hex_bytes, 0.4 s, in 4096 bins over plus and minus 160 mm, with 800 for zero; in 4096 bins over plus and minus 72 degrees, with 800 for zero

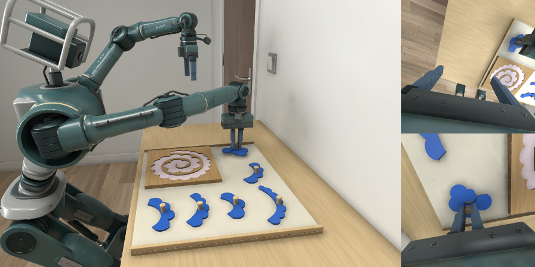R 125 421 968, 0 100 0, -99 0 -13, 13. L -48 186 1162, 0 100 0, 25 0 -97, 110. Base. Camera 460, -1 36 93, 100 3 0

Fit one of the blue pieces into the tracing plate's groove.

8B19F45B980280269FFFF800800800800800800000800800800
